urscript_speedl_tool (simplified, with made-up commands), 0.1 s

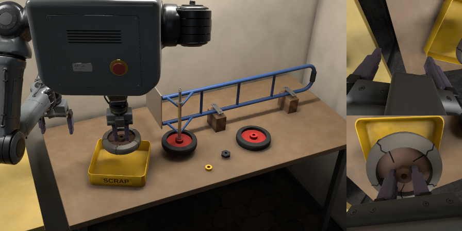R -196 1086 1381, 0 100 0, 100 0 9, 32. L -426 1026 1347, 0 100 0, 100 0 -1, 94. Base. Camera 1242, 0 58 81, 100 0 0

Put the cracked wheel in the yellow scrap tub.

right: speedl(in_tool([-0.017, -0.013, 0.101, 0.00, 0.00, 0.00]), a=5)
right: rq_move(255)
left: speedl(in_tool([0.000, 0.000, 0.000, 0.00, 0.00, 0.00]), a=5)
left: rq_move(0)
set_base([0.000, 0.000, 0.00])
